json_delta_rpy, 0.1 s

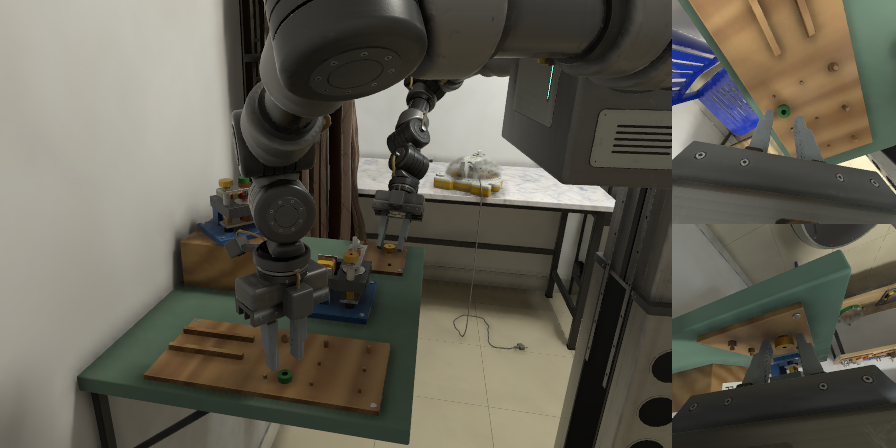R 336 -186 25, 17 66 -73, -97 25 0, 34. L 480 272 49, 0 0 -100, -72 -69 0, 29. Base. Camera 365 804 435, 9 -93 -35, -99 -10 2

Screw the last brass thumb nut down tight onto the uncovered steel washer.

{"right": {"position": {"x": -0.3, "y": 0.6, "z": 1.4}, "rotation": {"roll": -2.8, "pitch": 0.8, "yaw": 0.1}}}
